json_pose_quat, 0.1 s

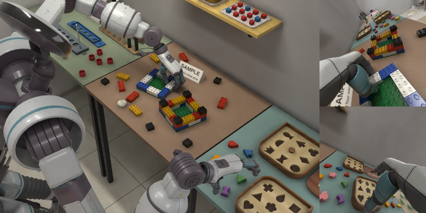R 596 -497 188, 37 -4 -93, 92 -11 38, 119, tips 21 -14 152, 30 130 154, 6 130 155. L 745 205 30, 2 0 -100, -45 89 0, 26, tips 22 -34 152, 29 -80 154, 6 -80 153. Base. Camera 4 -1107 1281, 34 65 -68, 89 -46 -1
{"right": {"position": [0.596, -0.497, 0.188], "rotation": [0.143, 0.734, 0.652, 0.128], "gripper": 0.119, "thumb": [0.021, -0.014, 0.152], "index": [0.030, 0.130, 0.154], "middle": [0.006, 0.130, 0.155]}, "left": {"position": [0.745, 0.205, 0.030], "rotation": [0.009, -0.233, 0.972, 0.000], "gripper": 0.026, "thumb": [0.022, -0.034, 0.152], "index": [0.029, -0.080, 0.154], "middle": [0.006, -0.080, 0.153]}, "base": [0.000, 0.000, 0.000]}

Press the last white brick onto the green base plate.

{"right": {"position": [0.599, -0.497, 0.187], "rotation": [0.142, 0.734, 0.652, 0.127]}, "left": {"position": [0.745, 0.206, 0.028], "rotation": [0.006, -0.232, 0.973, -0.003], "thumb": [0.022, -0.033, 0.152], "index": [0.029, -0.081, 0.154], "middle": [0.006, -0.081, 0.153]}}
